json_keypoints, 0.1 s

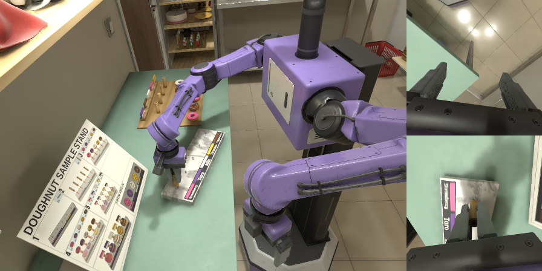R 524 112 78, 0 0 -100, 97 -24 0, 15. L 334 440 171, 0 0 -100, -34 94 0, 94. Base. Camera 472 741 780, -7 -76 -65, -98 18 -10
{"right": {"points": [523.8, 111.4, 198.2, 507.3, 115.8, 78.1, 541.3, 107.3, 78.2]}, "left": {"points": [334.3, 440.0, 290.8, 314.5, 493.8, 170.9, 353.7, 386.7, 170.7]}, "base": [0.0, 0.0, 0.000]}

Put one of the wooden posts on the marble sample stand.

{"right": {"points": [523.0, 112.0, 195.0, 509.3, 115.2, 75.0, 537.7, 109.2, 75.1]}, "left": {"points": [334.4, 439.8, 290.8, 314.6, 493.6, 171.0, 353.8, 386.6, 170.7]}}
